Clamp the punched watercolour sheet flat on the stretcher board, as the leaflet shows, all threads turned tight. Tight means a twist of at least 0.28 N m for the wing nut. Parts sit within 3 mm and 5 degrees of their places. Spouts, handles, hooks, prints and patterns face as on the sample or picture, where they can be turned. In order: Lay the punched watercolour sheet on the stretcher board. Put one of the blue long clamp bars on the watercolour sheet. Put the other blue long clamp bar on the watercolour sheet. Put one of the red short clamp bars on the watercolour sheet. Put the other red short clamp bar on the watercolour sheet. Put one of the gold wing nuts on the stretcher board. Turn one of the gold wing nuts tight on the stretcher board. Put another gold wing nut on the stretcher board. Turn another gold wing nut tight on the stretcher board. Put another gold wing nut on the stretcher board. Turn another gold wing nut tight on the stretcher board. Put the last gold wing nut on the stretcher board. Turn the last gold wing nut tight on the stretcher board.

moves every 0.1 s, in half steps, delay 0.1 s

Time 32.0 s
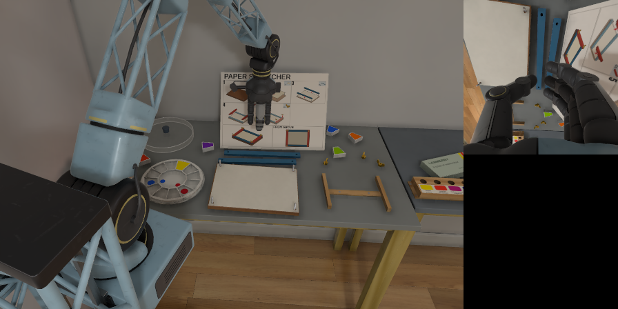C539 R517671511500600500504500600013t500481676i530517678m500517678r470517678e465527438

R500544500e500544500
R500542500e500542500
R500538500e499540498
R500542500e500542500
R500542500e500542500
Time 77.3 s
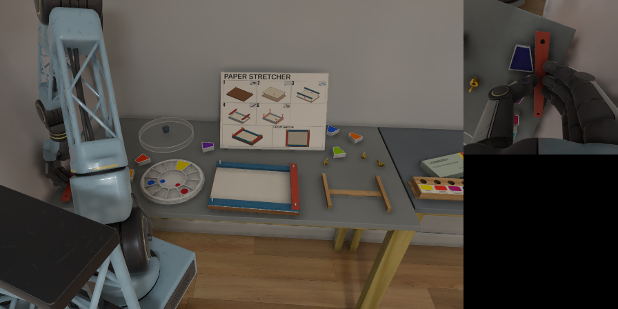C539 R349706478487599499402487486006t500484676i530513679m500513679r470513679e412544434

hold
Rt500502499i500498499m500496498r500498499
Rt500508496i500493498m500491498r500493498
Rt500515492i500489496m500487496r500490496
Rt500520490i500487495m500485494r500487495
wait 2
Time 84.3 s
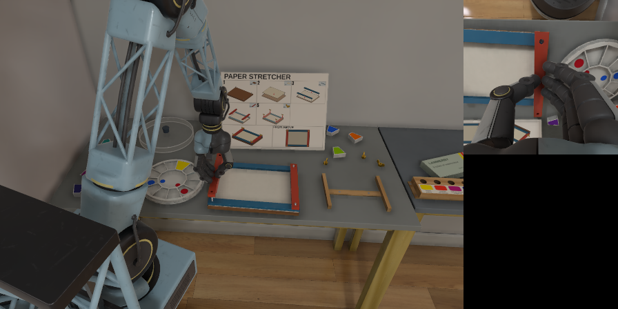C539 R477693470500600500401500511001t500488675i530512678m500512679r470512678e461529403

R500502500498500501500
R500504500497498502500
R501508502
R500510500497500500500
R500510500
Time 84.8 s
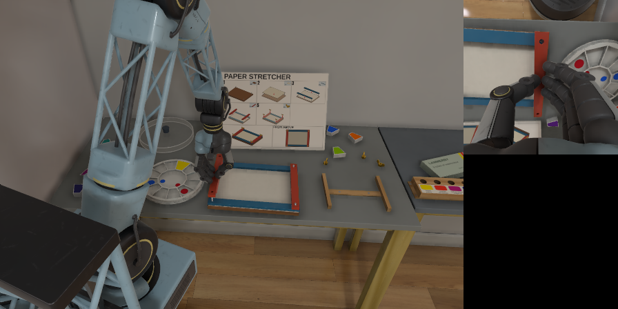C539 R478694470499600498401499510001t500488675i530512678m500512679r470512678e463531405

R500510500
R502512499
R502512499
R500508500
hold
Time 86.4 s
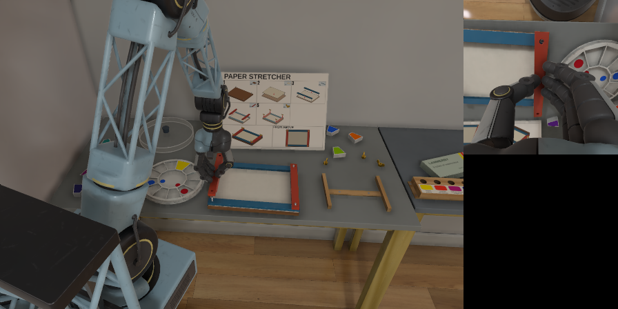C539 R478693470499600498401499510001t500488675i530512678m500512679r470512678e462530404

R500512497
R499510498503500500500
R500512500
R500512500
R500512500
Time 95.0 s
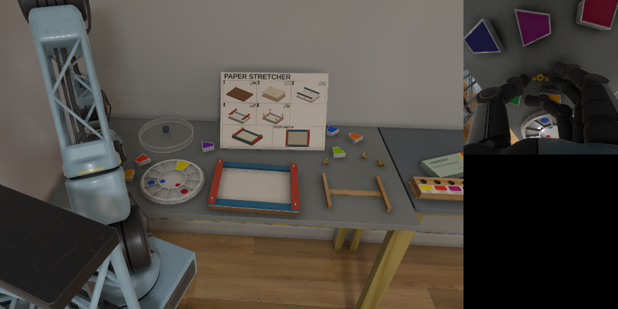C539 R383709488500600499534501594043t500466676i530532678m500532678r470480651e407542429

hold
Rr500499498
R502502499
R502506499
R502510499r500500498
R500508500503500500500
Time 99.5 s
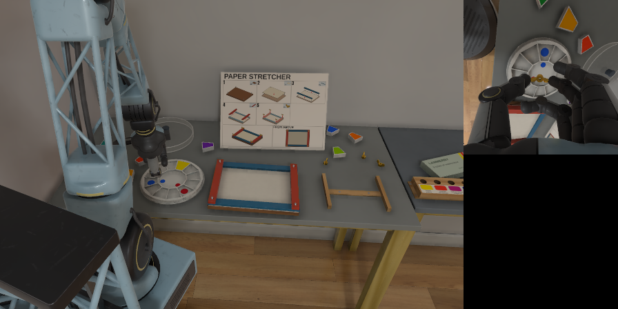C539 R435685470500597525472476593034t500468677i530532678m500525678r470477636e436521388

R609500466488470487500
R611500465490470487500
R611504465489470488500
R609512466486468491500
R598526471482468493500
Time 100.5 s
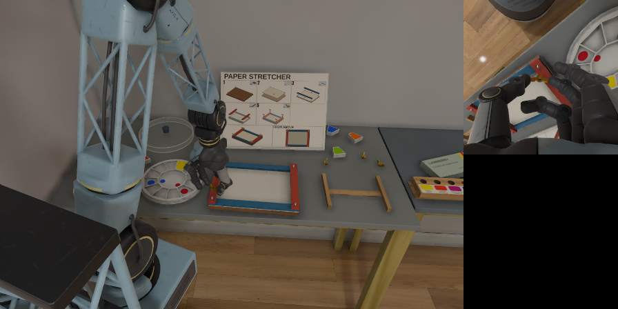C539 R477694456501600503425498566034t500468677i530532678m500525678r470477636e454526397

hold
hold
Rt500507499m500497500r500502503
Rt500508498m500498501r500503504
Rt500509498
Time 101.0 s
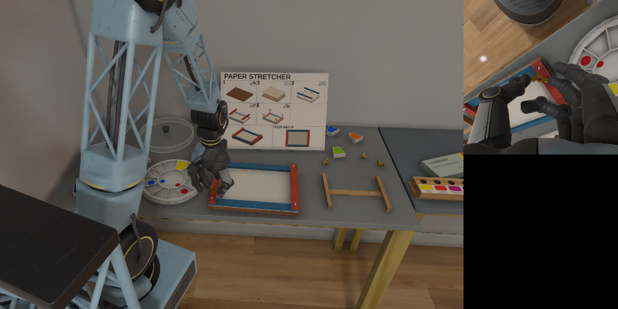C539 R477695456500600500423500564033t500470677i530532678m500526678r470478637e455527400

Rt500509497r500503504
Rt500509498m500494499r500503504
Rt500508498m500494499r500503504
Rm500494499r500503504
Rr500503503
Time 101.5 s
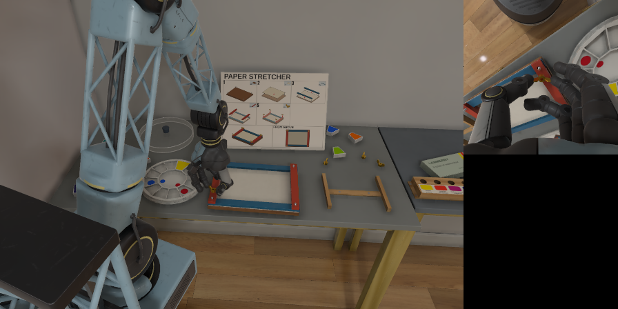C539 R477695456500600500423500564031t500475676i530532678m500530680r470482643e455527400

Rt500506499r500503504
hold
hold
R500502493
R496506485
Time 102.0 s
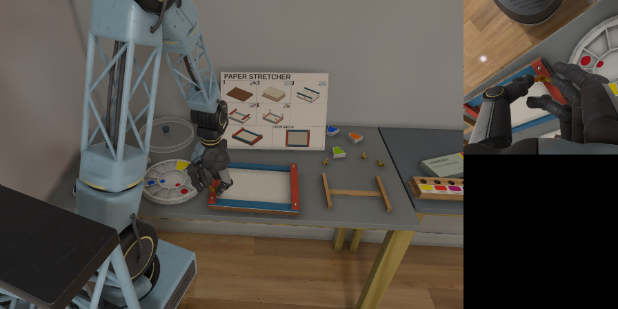C539 R477695456500600500423500564031t500476676i530532678m500530681r470485647e455527400

R497508480
R497510482
R499510488
R499510496
R501508502
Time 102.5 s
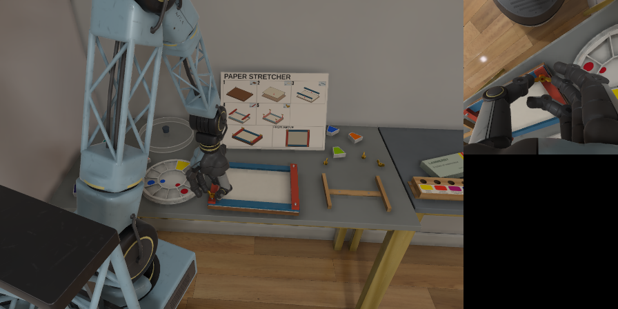C539 R477698452500600500423500564031t500476676i530532678m500530681r470485647e455527399

R501508502
hold
R500504500
hold
hold
R502502499
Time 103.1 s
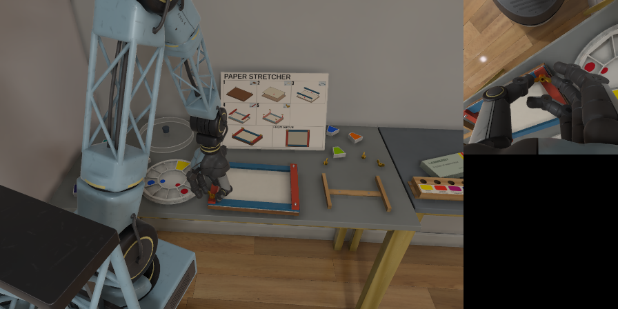C539 R477699452500600500423500564031t500476676i530532678m500530681r470485647e456527401

R503500498
hold
R502502499
hold
hold
R502502499
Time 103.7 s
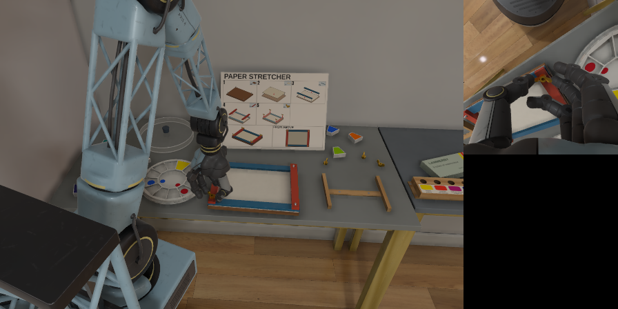C539 R477699452500600500423500564032t500476676i530532678m500531681r470485647e457527400

hold
hold
R503500500
hold
hold
R503502500
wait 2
R500502500499512498500
R500502500499526498500
R500502500500534500500
R502502499500534500500
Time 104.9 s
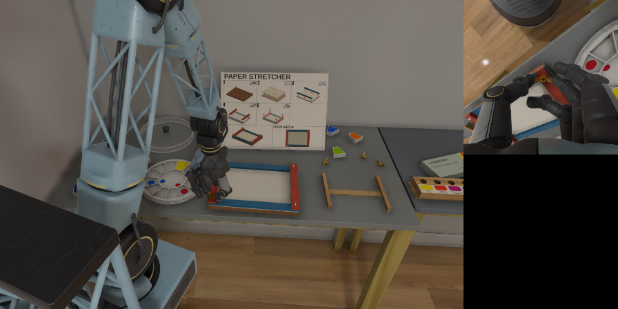C539 R477699452500600500431500572032t500476676i530532678m500531681r470485647e456527401

R502502499500534500500
R499502498499536498500
R499500498499536498500
R497500500500536500500
R500500500500534500500
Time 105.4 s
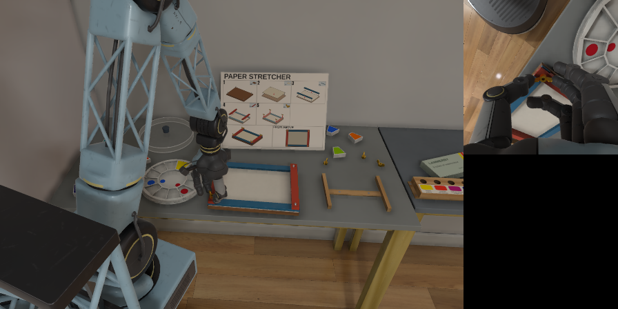C539 R477699452500600500453500588032t500476676i530532678m500531681r470485647e453527402

R500502500500534500500
R497502500500534500500
R497500500500532500500
R500500500499520498500
hold
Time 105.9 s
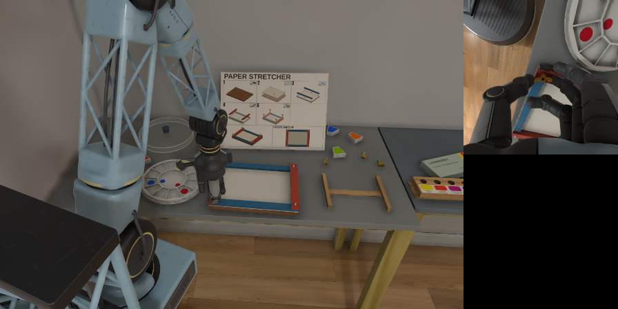C539 R477699451500600500481500598032t500476676i530532678m500531681r470485647e451527403

R500502500500502500500
hold
hold
R500500503t500499500m500494499r500503503
R500498503t500499500m500498500r500501501
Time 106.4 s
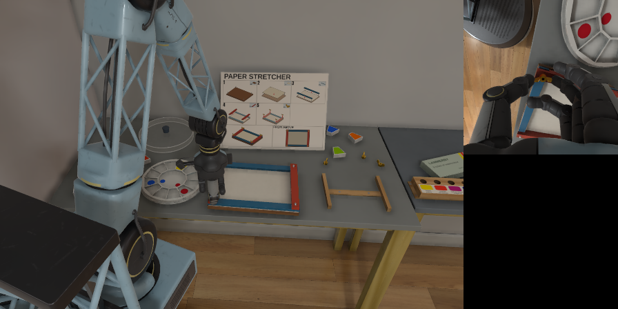C539 R477699451500600500485500599031t500476676i530532678m500531681r470485647e451527403

R498498504m500501500r500500499
R498498504i500501500r500499499
R499496506t500501500i500502500m500502500r500500499
R499496506t500500499m500502500r500501500
Rt500497499i500504500m500502499r500513512
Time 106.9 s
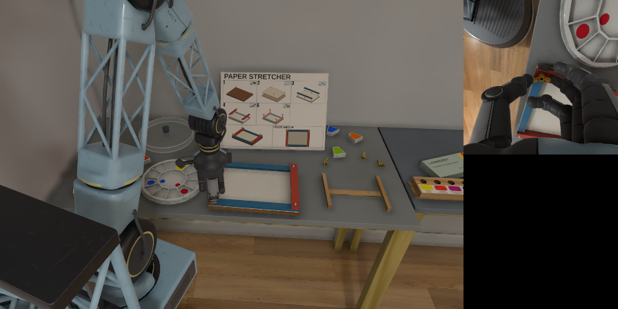C539 R477699452500600500485500599036t500473677i530533678m500532681r470486648e451527403

R500498503t500493499i500506500m500502498r500525521
Rt500491499i500507500m500502498r500529523
Rt500492499i500504500r500531518
Rt500497500m500501499r500524511
Rt500502500i500498500m500498500r500517507
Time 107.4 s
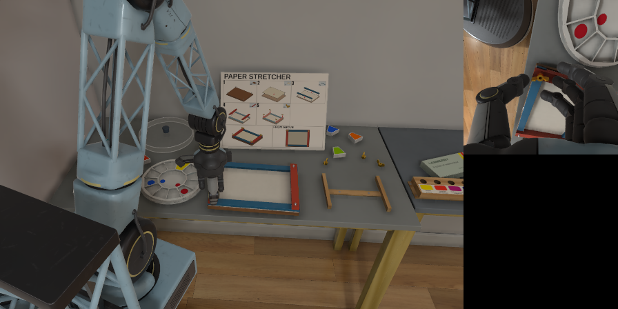C539 R476698453500600500485500599047t500464676i530540678m500534679r470515671e450527403

R500490500i500495500m500497500
R500476500
R499474498i500494500r500501500
R497480500i500495500
R497492500501500502500
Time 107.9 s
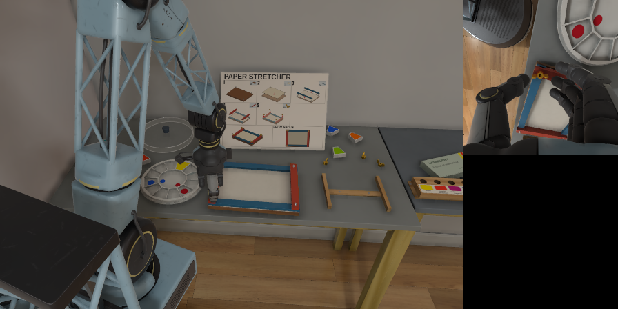C539 R476695453501600500485500599043t500466676i530535678m500532679r470531678e449526399

hold
hold
hold
R501500502500460500500t500501500i500498500m500498500r500499500
R503500500499420498500t500505500i500495500m500494500r500496500
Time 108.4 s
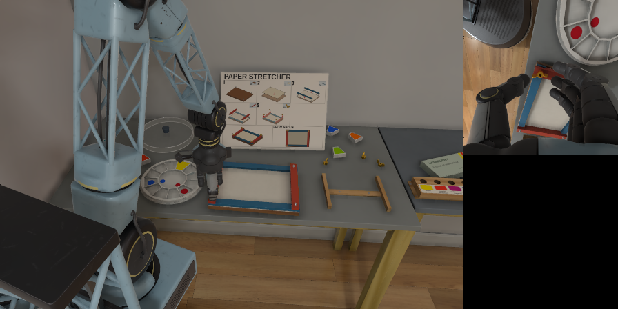C539 R476694453500600500484500599042t500466676i530531678m500531679r470531678e449525398

R503500500499402498500t500508500i500492500m500491500r500492500
R500500500500402500500t500511500i500489500m500489500r500489500
R500498500500400500500t500512500i500489500m500494500r500488500
R502500499500400500500t500505500i500494500m500494500r500495500
R500512500500416500500t500505500i500495500m500495500r500495500
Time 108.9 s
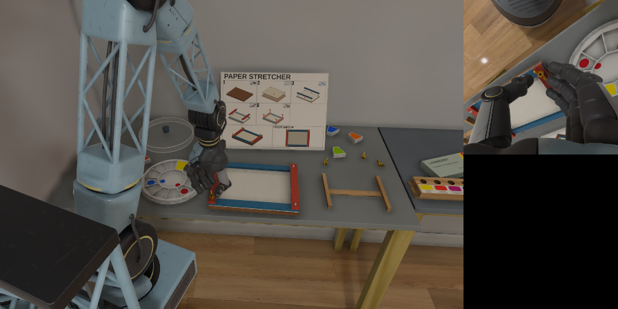C539 R476694453500600500419500559022t500475676i530521678m500521679r470521678e453525396

R500528500500442500500t500504499i500497499m500496499r500498499
R501528502500496500500t500501500i500499500r500499500
R500514500500558500500t500502500i500499500r500498500
R500502500500598500500t500506498i500496499m500496499r500497499
R500500500500608500500t500512495i500493497m500493498r500494498
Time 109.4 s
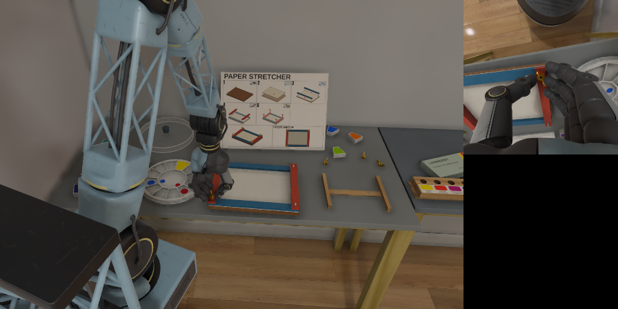C539 R476698453500600500407500537013t500480676i530517678m500516678r470517678e457527399

R503500500500608500500t500500501i500501500m500500501r500501500
R502500499500608500500i500502501m500501501r500501501e468498514
R499498498500608500500
R499500498500606500500t500496502r500501501
R502500499500606500500i500501500
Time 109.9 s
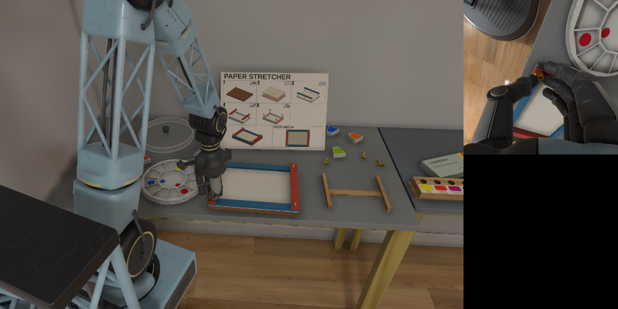C539 R476698453500600500477500597010t500483676i530515678m500516678r470516678e450527403

R502502499500608500500
R500500500500608500500t500499500m500500499
R499500498500608500500
R499500498500606500500e468504517
R499500498500606500500m500499500
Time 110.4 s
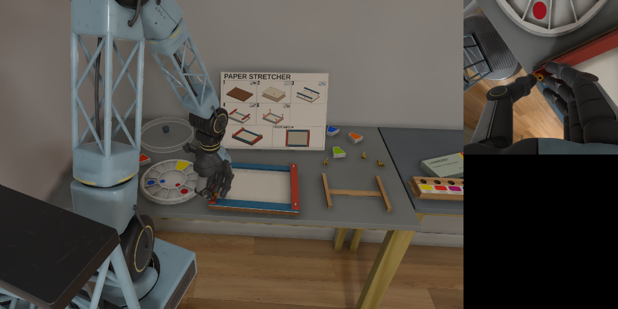C539 R477698452500600500573500568014t500480677i530516678m500517678r470516678e442527407

R498500501500606500500t500501499
R500500500500608500500
R498500501500608500500
R498500501500608500500t500502499m500498499e460508520
R498500501500606500500
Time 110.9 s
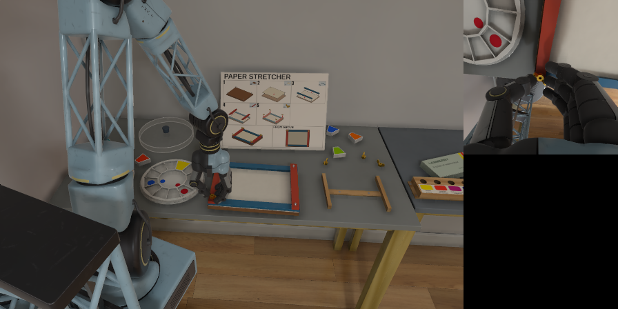C539 R476698452500600500598500480013t500480676i530516678m500517678r470516678e433529411

R498500501500604500500
R500488500500564500500t500502499
R502472499500508500500
R502472499500452500500
R502486499500416500500
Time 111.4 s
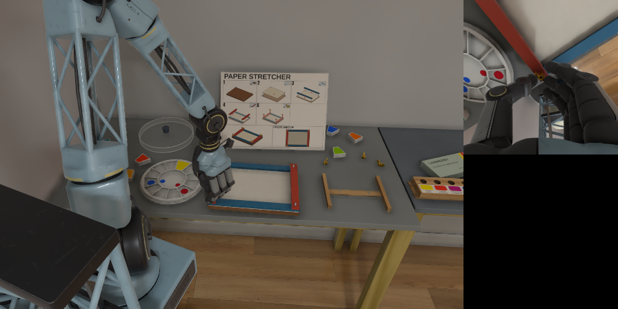C539 R476695452500600500574500433011t500482675i530516678m500516678r470516678e428529411

R501498502500398500500t500500501m500500501
R500500500500394500500m500501501
R502500499502396499500
R500500500502396499500
R502500499500396500500
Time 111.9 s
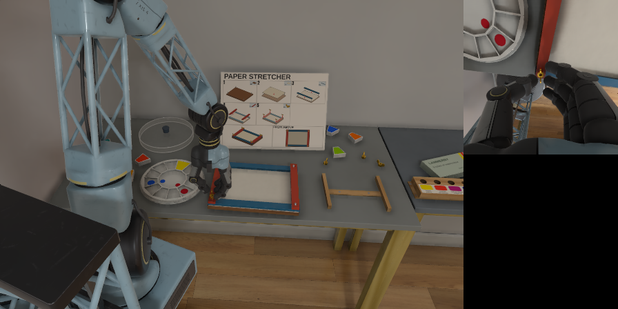C539 R477694452500600500599500510011t500482676i530516678m500516678r470516678e435526405

R500498500500398500500
R501498502500400500500
R500500500500400500500
R500500500500400500500
R500500500500400500500
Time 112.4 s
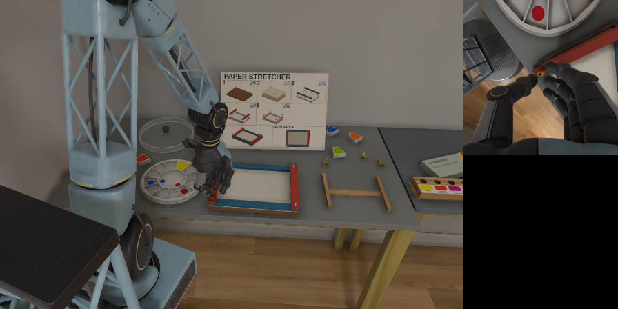C539 R477694453500600500553500585011t500482676i530516678m500516678r470516678e442525402

R500500500500400500500
R501500502500402500500
R501500502500402500500
R500500500502400499500
R500500500502400499500
